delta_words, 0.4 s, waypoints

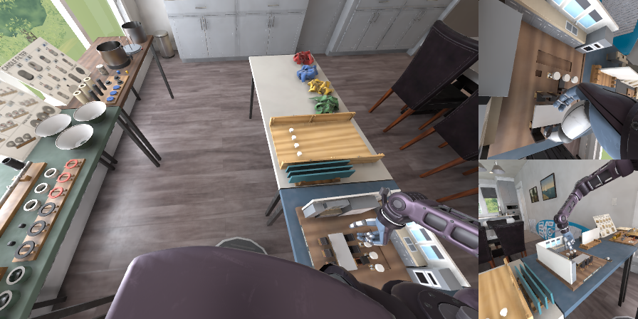R 424 628 86, -60 80 1, 65 50 -57, 37, tips 13 14 105, 20 64 105, 5 64 105, -8 33 55, -17 33 50. Base. Head 10 58. Camera 777, 0 85 53, 100 0 0

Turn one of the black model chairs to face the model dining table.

R right 37 down 26 near 67 tipnear 19 cw 32 tipright 15 open 1t500501500l500500500 B500500500 E499500
